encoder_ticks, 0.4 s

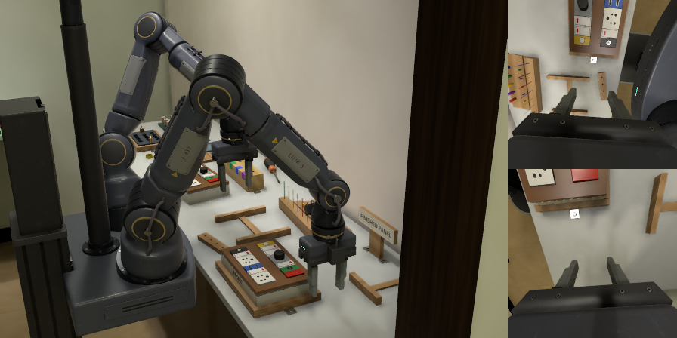R joints 24 19 -3 111 -25 43 -100, 376 -390 871, 0 0 -100, 100 1 0, 54. L joints -13 28 32 113 -33 62 -25, 335 20 960, 0 0 -100, -100 0 0, 60. Torso joints 486. Base. Camera -196 -1366 1576, 36 86 -36, 92 -40 -2
2320,2268,2013,3307,1765,2542,910,54,1895,2366,2410,3335,1672,2754,1761,60,486,0,0,2048

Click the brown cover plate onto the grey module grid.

done
